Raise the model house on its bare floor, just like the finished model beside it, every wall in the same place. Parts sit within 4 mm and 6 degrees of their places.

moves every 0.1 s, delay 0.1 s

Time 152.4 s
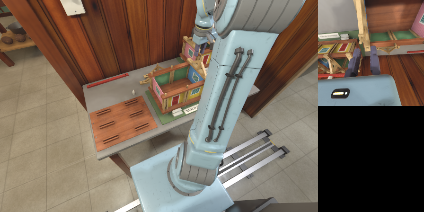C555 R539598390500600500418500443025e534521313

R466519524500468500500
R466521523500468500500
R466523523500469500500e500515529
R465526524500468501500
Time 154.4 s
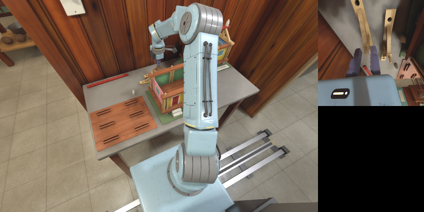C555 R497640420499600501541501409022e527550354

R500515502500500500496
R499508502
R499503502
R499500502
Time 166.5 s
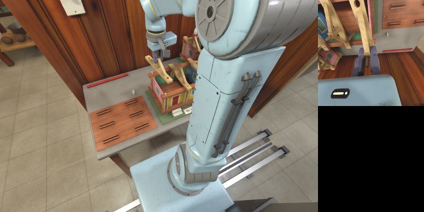C555 R495592366499600500413500451013e523516293

R500525497
R500517499
R500508500
R500502500
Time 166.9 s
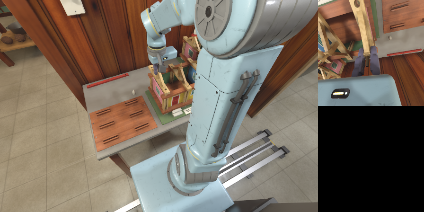C555 R496603364499600500409500459013e523517295

R500500500
hold
hold
R500501500500500499500
R500503500
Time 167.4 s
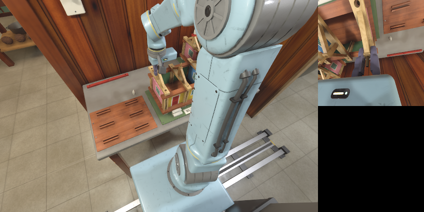C555 R496604364500600500409500459013e523517295

R500504500
R500503500
R500503500
R500503500
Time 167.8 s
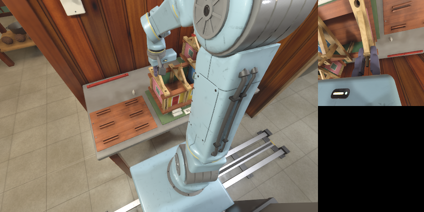C555 R496605364500600500409500458013e522517296

R500505500
R500507500
R500508500
R500507500
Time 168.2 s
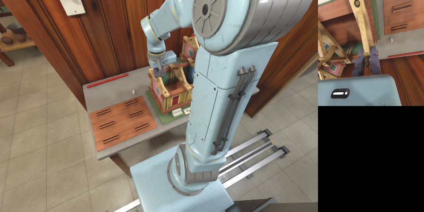C555 R496608364500600500409500459013e522517297

R500504500
hold
hold
R500501500500500500510
R500501500500500500509
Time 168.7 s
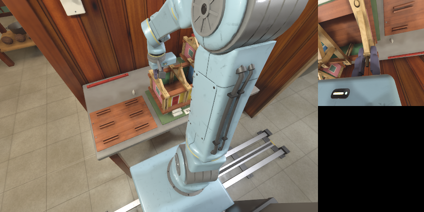C555 R496609364500600500409500459013e522517298

hold
hold
hold
R498499499
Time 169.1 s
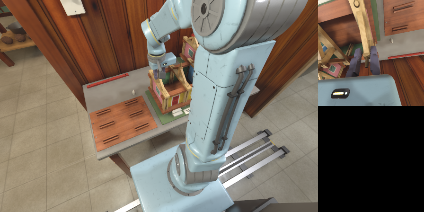C555 R496609364500600500409500459022e522517298

R497497499
R498488499
R499478499
R500464495
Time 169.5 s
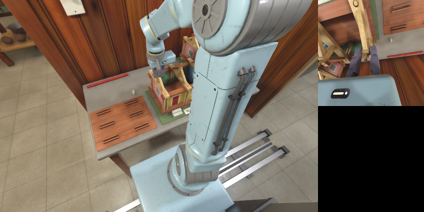C555 R495605363500600500409500459022e522517297

R499457494500502500500
R493468497500513501500
R484487505501525503503
R479499513501531504500
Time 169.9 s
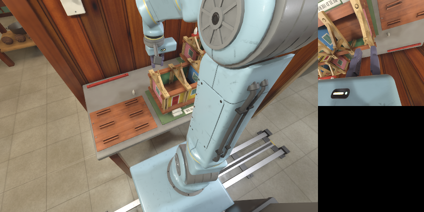C555 R493591362499600501404499471022e523516290

R479503517501532504500
R478505520501532504500
R477506521502533504500
R475506522502533504500
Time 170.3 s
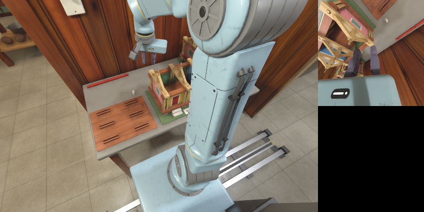C555 R483593370495600504402494519025e521517296

R473507523502532504500
R470509525502532504503e489509528
R466512528502533504500
R460516531501531504500
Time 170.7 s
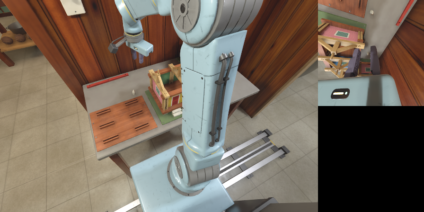C555 R471596380493599510422488562027e517520307

R455519531501528504500
R456523530501521503500
R458527528501514502500
R462533525501508501500
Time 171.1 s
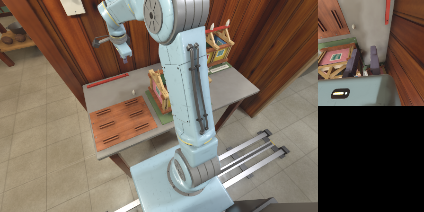C555 R452605393493599514451484585028e505528322

R468538522501504500500
R473540519501502500500
R475541517500501501500
R478541516500501501500
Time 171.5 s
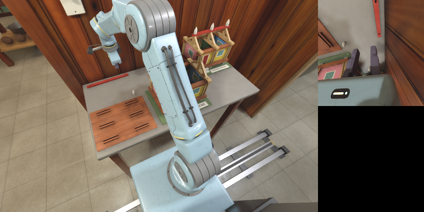C555 R439621402493599515456483588028e493540335

R480540515
R481538514
R482537513
R485532511
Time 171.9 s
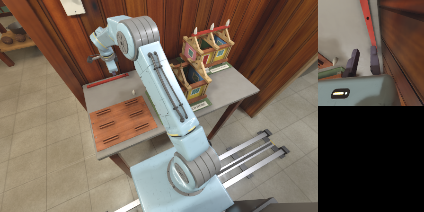C555 R430638409493599515457483589028e483553344

R490523508
R494512504e497511507
R498504501
hold
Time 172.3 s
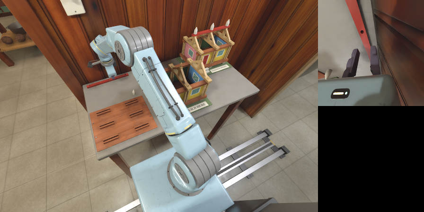C555 R426647412493599515457483589028e479562348

hold
R500507501
R500514502500500500497
R499517502
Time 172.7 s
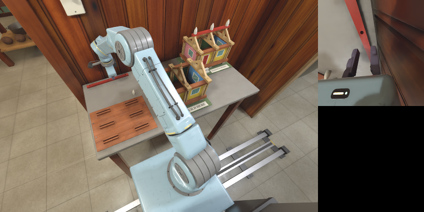C555 R426649412493599515457483589028e479563349

R499515501500500500495
R500510499
R502504497
hold
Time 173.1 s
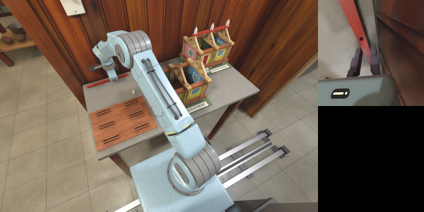C555 R426654412493599515457483589021e478566350

hold
hold
R500500500500500500479
hold
hold
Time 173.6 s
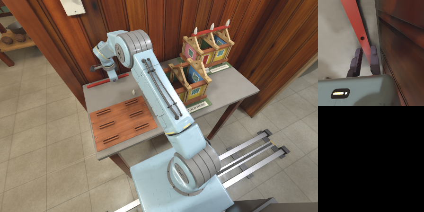C555 R426654412493599515457483589021e478565350

hold
hold
hold
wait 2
R502490499
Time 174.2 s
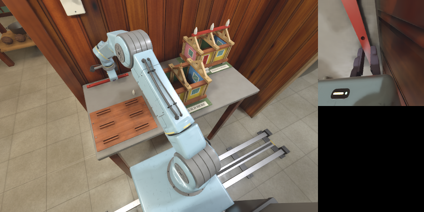C555 R426654412493599515457483589015e478565350

R507478497
R521467493
R535462489499501500500
R545459487498501500500
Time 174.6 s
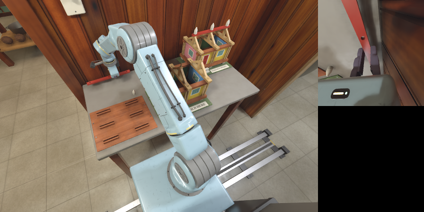C555 R433644409493599515457483589015e482558347

R548462486498500499500
R551464485498500499500
R552464484498500499500e539467477
R551466485498500499500
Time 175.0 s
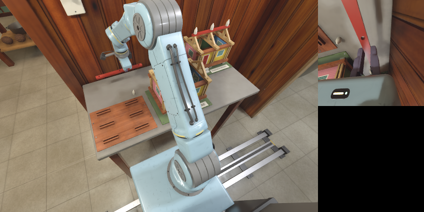C555 R453627403493599513458485589015e497541338

R553466485498501499500
R552467484498501499500
R553469484498500499500
R555470484498500499500
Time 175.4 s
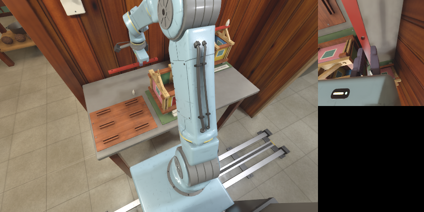C555 R476613396495599511458488590015e511529326

R556471484
R556472484498500499500
R556474484498500499500
R558476483498501499500
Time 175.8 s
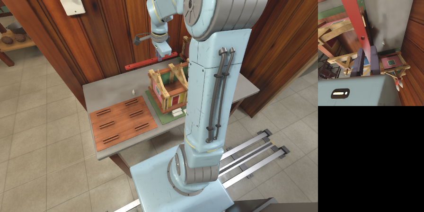C555 R500600389496599509458490590015e522521313

R558478483498501499500
R552484485498500499500
R545492487498500499500
R530502491
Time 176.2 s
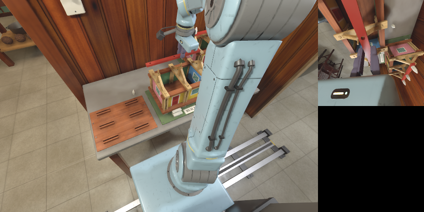C555 R523592382497600507458493591015e527518302

R513509497
R503508500
hold
hold
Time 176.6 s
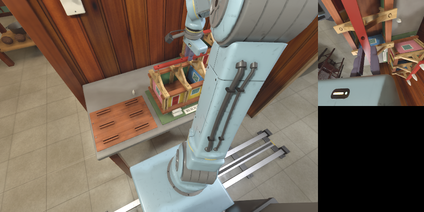C555 R529595381497600506459493591015e529518300

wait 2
R500501500
R500502500
R500503500
R500504500
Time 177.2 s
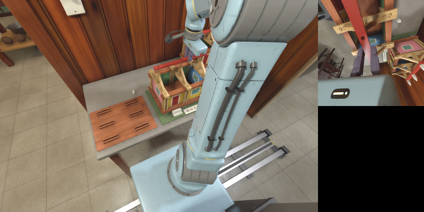C555 R529595381497600506459493591015e529518300

R500504500
R500503500
R500504500
R500504500
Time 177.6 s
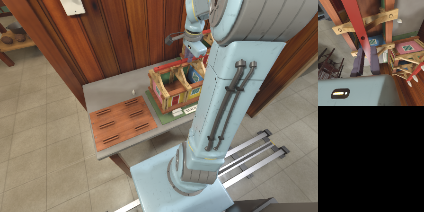C555 R529597381497600506459493591015e529518301

R500503500
hold
hold
hold
R500504500
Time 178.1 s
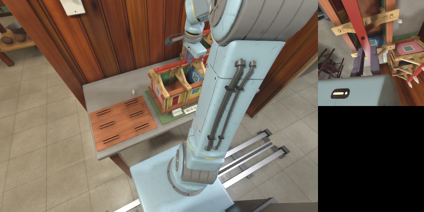C555 R529598381497600506459493591015e529518301

R500509500
R500511500
R500509500
hold
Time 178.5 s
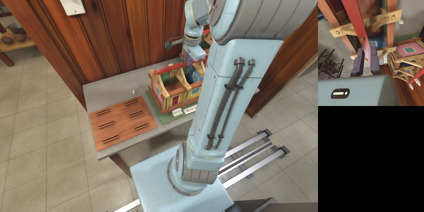C555 R529601381497600506459493591015e529518303

R500501500
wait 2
R500501500501500500510
R500501500501500500509
hold
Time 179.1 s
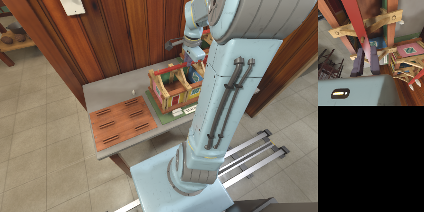C555 R529602381497600506459493591016e529518303

hold
R499499501
R499499502
R499494503
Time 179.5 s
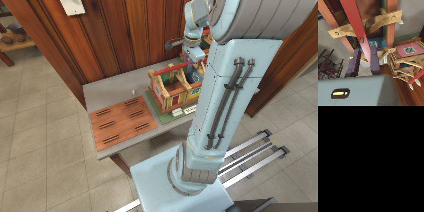C555 R528602381497600507459493591024e529518303

R499484502
R499481509499506500500
R498487523498516500500
R496499537498525500504
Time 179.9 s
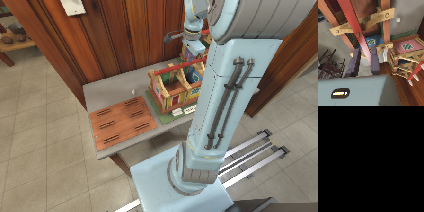C555 R528596384498600506465493593024e529518303

R495508543498530500500
R495515545498531500500e499519546
R495519546498532501500
R496521546498532501500
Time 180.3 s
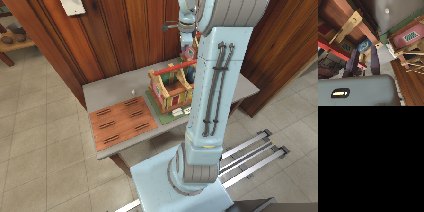C555 R526600403500600503508497600028e528524320

R495524544499531500500
R495532538499527500500
R496541527499519500500
R498546517500512500500
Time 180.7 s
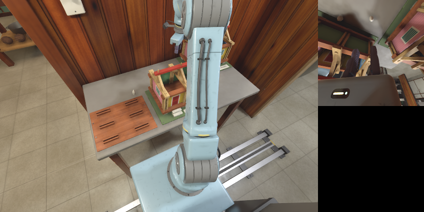C555 R524612420500600500549500587028e525537340

R498549511500508500500
R500546506500504500500
R500545503500502500500
R500541501
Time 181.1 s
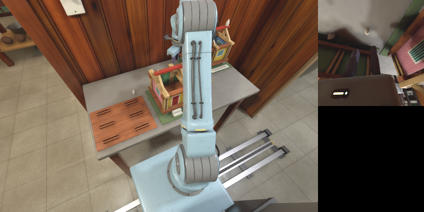C555 R523632424500600499558500582028e523546350

R500531501
R500519500e504507506
hold
hold
